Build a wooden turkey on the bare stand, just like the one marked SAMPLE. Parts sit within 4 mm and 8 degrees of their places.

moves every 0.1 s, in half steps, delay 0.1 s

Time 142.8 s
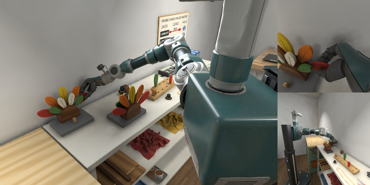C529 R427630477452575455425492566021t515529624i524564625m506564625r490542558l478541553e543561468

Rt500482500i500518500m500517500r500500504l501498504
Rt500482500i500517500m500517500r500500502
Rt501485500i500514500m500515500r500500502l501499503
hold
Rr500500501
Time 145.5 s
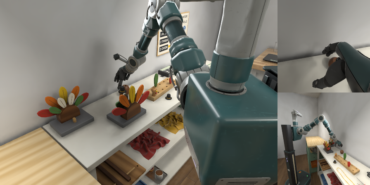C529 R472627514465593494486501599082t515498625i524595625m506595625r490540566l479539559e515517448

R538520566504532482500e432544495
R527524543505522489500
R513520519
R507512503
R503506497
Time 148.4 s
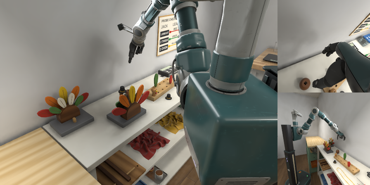C529 R490590517475597503506499600082t515498625i524595625m506595625r490540566l479539559e535495432

R548498458e626520513
R552498453e641536513
R554498448e654556513
R556498449e657580512
R546498457e634588510
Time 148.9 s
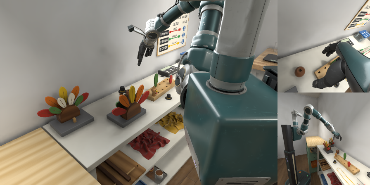C529 R504590504475597502506500600082t515498625i524595625m507595625r490540566l479539559e577504433

R535500467501500498500e597582509
R515502481e551552508
hold
hold
hold
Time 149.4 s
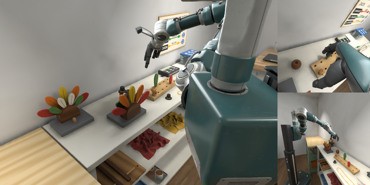C529 R511590499475597502506499600082t515498625i524595625m507595625r490540566l479539559e590515434

hold
hold
hold
R496498498
hold
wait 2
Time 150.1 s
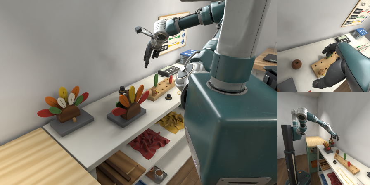C529 R510590499476597502506499600082t515498625i524595625m507595625r490540566l479539559e590515434

hold
R501500498e504510506
R503502499e512524512
R505506498500502500500e519538515
R505508498500506500500e523552521
R504508500498506499500e523566526
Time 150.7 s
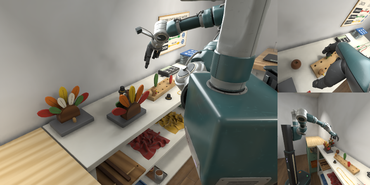C529 R511591499476597502507499600082t515498625i524595625m506595625r490540566l479539559e592519435

R502508501498506499500e524578529
R502506501500508500500e519586531
R499504497500508500500e515588531
R497500497500508500500e506590531
R495498498500508500500e500586529
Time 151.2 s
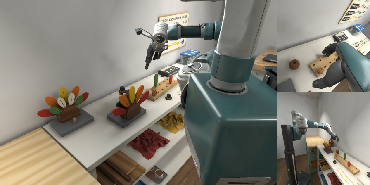C529 R512592500475597503514501599082t515498625i524595625m507595625r490540566l479539559e599543443

R495494498500508500500e493576525
R495492498500506500500e487568523
R495492496500506500500e486560520
R495492496500506500500e486540516
Re489522510
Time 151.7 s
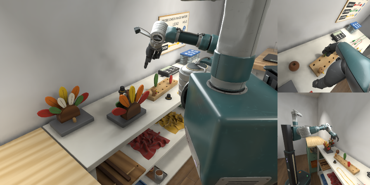C529 R511591499475597504519501598082t515498625i524595625m507595625r490540566l479539559e597558447

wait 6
R497500497
hold
hold
hold
R491510500
R482526505
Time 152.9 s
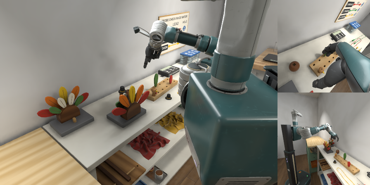C529 R510591499475597504520501598082t515498625i524595625m507595625r490540566l479539559e596561448

R466552511
R455572517e466514526
R447584520
R444586521
R445588519
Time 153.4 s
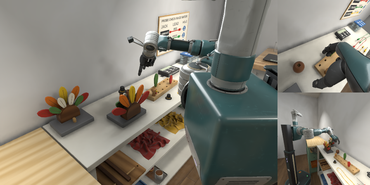C529 R501607504476597504520501598082t515498625i524595625m507595625r490540566l479539559e587563455

R445588519
R447586520
R451580517
R464560512e451512517
R477536507
